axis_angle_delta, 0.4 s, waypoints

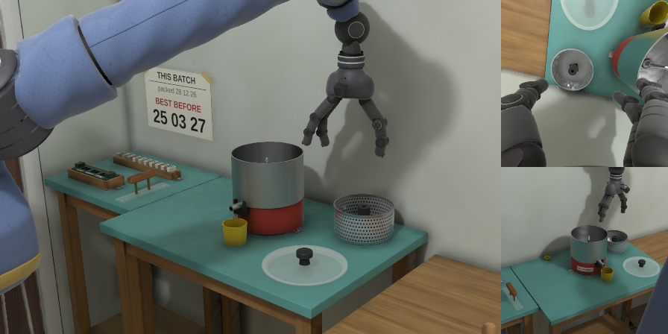R 836 -446 222, -1 1 -100, -4 100 1, 136, tips 0 -77 177, 15 99 173, -15 65 178. Camera -559 -1104 684, 79 53 -32, 55 -84 -3

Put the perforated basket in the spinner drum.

position: 0.8 -4.0 -7.2; rotation: -0.04 -0.01 1.00 16.5; gripper: 12.0; thumb: 0.0 0.8 0.0; index: 0.0 0.1 0.0; middle: 0.0 -1.9 0.0
